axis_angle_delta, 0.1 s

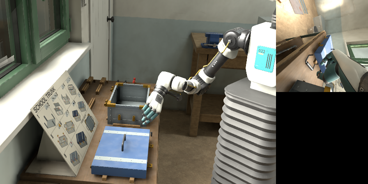R 485 -331 87, 47 -37 -80, 65 76 3, 14, tips 15 27 124, 15 67 125, 7 44 74, -10 40 66, -22 39 59. Base. Camera 1439 550 765, -66 -65 -38, -71 70 4

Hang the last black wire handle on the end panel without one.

position: 0.0 0.2 -2.1; rotation: 0.06 0.02 -1.00 1.0; gripper: 1.3; thumb: 0.0 0.0 0.0; index: 0.0 0.0 0.0; middle: 0.0 0.0 0.0; little: 0.0 0.0 0.0
base: 0.0 0.0 0.0
